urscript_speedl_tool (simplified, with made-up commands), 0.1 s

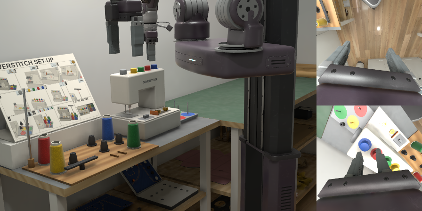R -39 221 1912, 0 100 1, 21 1 -98, 35. L -87 104 1090, 0 100 0, 63 0 -78, 94. Base. Camera 537, -1 23 97, 100 3 0

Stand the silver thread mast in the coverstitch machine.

right: speedl(in_tool([-0.168, 0.129, -0.033, 0.00, -0.06, 0.00]), a=5)
right: rq_move(161)
left: speedl(in_tool([0.000, 0.000, 0.000, 0.00, 0.00, 0.00]), a=5)
left: rq_move(0)
set_base([0.000, 0.000, 0.00])
